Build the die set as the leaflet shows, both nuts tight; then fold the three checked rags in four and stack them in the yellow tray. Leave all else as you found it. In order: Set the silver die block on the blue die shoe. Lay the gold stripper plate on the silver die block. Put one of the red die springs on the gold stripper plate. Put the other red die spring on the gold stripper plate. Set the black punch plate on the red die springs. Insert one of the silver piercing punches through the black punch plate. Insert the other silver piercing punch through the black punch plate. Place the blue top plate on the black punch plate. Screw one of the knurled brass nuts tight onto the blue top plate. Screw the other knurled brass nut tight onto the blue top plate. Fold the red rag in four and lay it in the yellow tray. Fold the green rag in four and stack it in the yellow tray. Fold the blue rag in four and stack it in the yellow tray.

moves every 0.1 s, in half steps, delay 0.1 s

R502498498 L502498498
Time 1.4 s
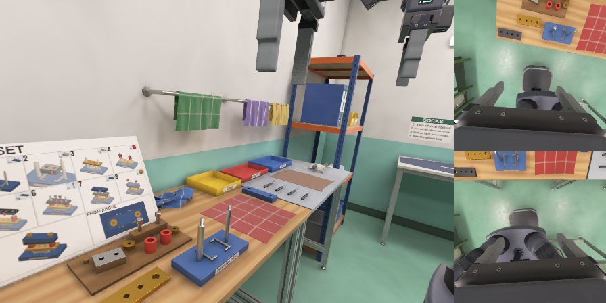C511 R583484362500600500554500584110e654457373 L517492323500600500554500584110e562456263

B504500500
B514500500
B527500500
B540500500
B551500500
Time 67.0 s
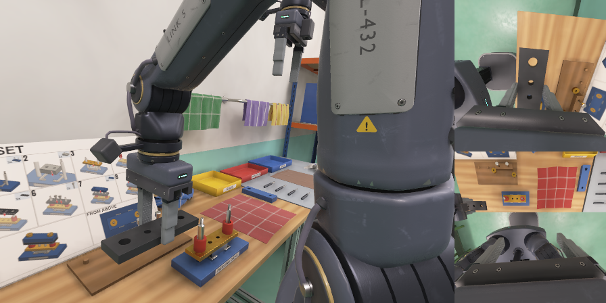C511 R534484393500600500553500585110e605457404 L477558340499600500421500561050e520454292

L544494582
L544494582
L544494580
L544494580
L544494580
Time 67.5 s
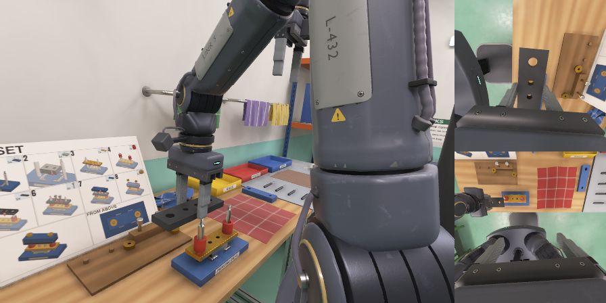C511 R534484393500600500553500585110e605457404 L489558363499600500421500561050e523455308

L544496580
L544496580
L540502574
L531520558
L516536531
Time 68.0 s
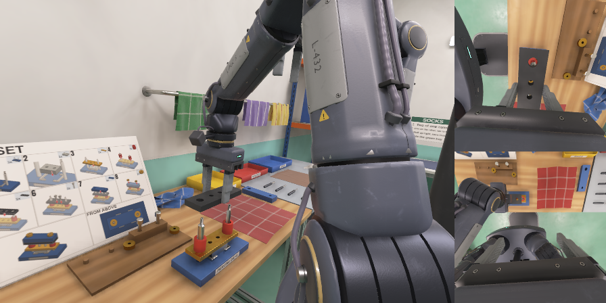C511 R534484393500600500553500585110e605457404 L500561383499600500421500561050e527459324

L505534510
L500524498
L500510494
hold
hold
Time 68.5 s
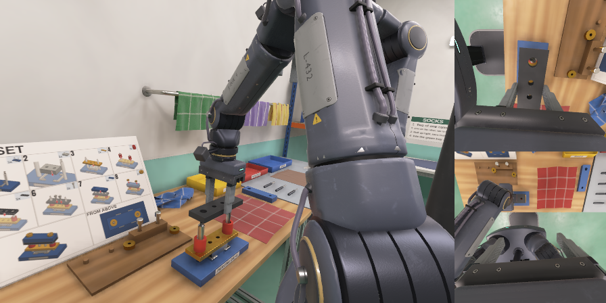C511 R534484393500600500553500585110e605457404 L500567385499600500421500561050e526461329

hold
L500494498
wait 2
L500496498
L498500498
L498502498500500498500
L498504498
L500504498
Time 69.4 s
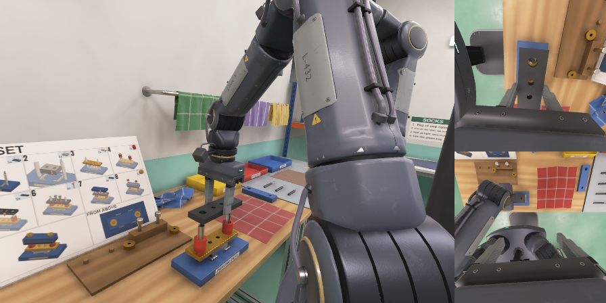C511 R534484393500600500553500585110e605457404 L500569385500600500421500561050e525461330

L500504498
L500504498
L502504498
L502504498
L502502498
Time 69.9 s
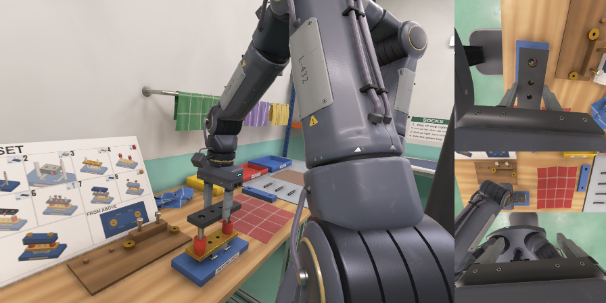C511 R534484393500600500553500585110e605457404 L500572385500600500421500561050e525462331

L500504498
L500504498
L500504496
L500504498
L502504498
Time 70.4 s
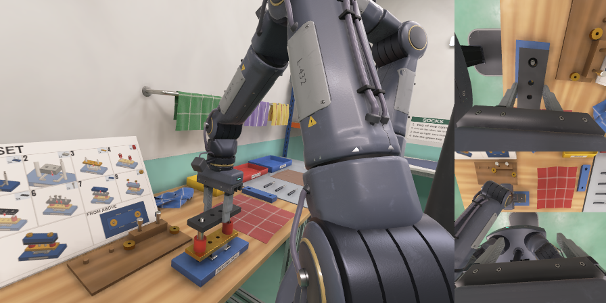C511 R534484393500600500553500585110e605457404 L500574385500600500421500561050e525463333

L502504498
L502504498
L500504498
L500504498
L500504498
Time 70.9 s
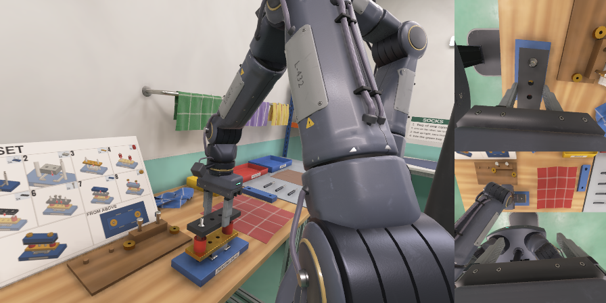C511 R534484393500600500553500585110e605457404 L500577385500600500421500561050e524464334

L500502498
L500504498
L500504498
L500504498
L502504498
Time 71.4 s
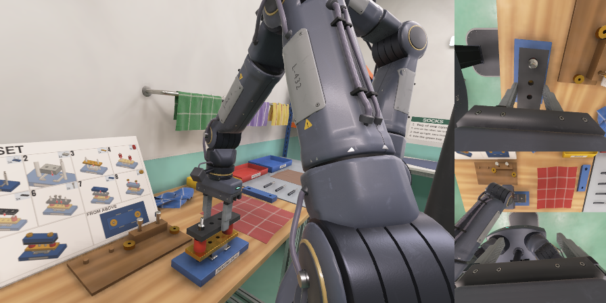C511 R534484393500600500553500585110e605457404 L500580385500600500421500561050e524465336

L502504498
L500502498
L500502498
L500504498
L500508498
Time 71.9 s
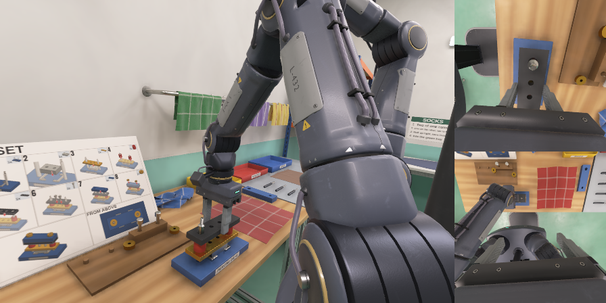C511 R534484393500600500553500585110e605457404 L500581385500600500421500561050e523465337

L500510498
L500494498
hold
hold
hold
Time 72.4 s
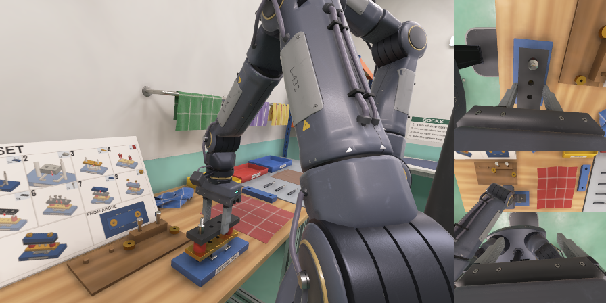C511 R534484393500600500553500585110e605457404 L500581385501600500420500561050e523466337

hold
hold
L502496498
L502498498
hold
hold
L500494498500500500500
hold
hold
hold
L502498498500500500514
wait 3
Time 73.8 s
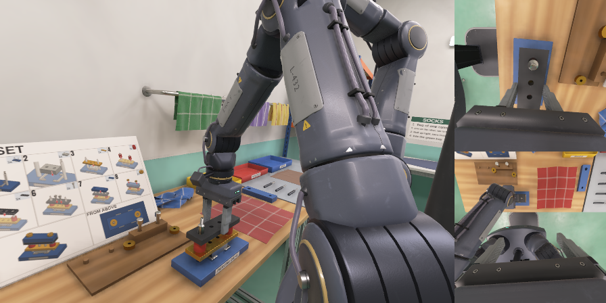C511 R534484393500600500553500585110e605457404 L500581385500600500421500561051e523465337

L500500498
L500500498
hold
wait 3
L500500496
hold
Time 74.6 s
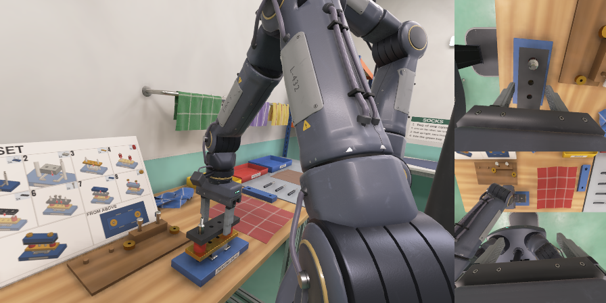C511 R534484393500600500553500585110e605457404 L500581385500600500421500561064e523466337

L500498496
hold
hold
L502486498
L500472500
L494456504
